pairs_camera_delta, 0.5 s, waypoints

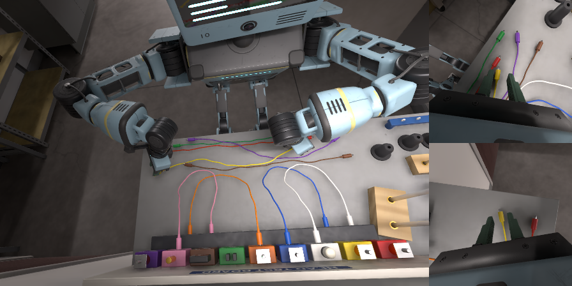R -214 90 740, -32 56 76, -41 -81 42, 30. L 300 -10 702, 58 12 80, 40 82 -41, 30. Base. Camera 734, -14 -40 -91

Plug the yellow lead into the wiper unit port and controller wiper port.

R: position x=+1 y=+2 z=+5 rotation rx=+0.1 ry=+0.4 rz=+0.8 | L: position x=+0 y=+2 z=+7 rotation rx=-0.3 ry=-0.7 rz=-1.4 | base forward=+0 left=+0 turn_left=+0.0
